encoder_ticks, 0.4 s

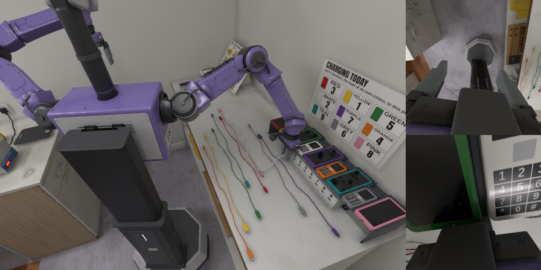R joints 133 52 -59 91 50 -38 -25, 160 -688 48, 0 0 -100, -95 -32 0, 15. L joints 156 43 60 107 97 121 -168, 388 173 488, 0 0 -100, 0 -100 0, 94. Torso joints 832. Base. Camera -519 -354 828, 73 7 -67, 2 -100 -9
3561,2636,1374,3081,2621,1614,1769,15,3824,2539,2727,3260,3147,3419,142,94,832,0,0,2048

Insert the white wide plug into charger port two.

3529,2654,1394,3020,2611,1578,1813,0,3821,2532,2729,3256,3149,3418,145,94,832,0,0,2048
